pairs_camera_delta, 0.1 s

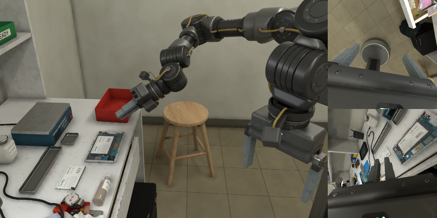R -139 18 992, -82 57 7, 29 30 91, 12. L 205 123 561, 1 87 49, -65 -36 67, 110. Camera 656, -1 -87 -49

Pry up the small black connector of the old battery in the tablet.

R: position x=-8 y=+32 z=+14 rotation rx=+13.0 ry=-4.9 rz=+3.5 | L: position x=+0 y=+0 z=+0
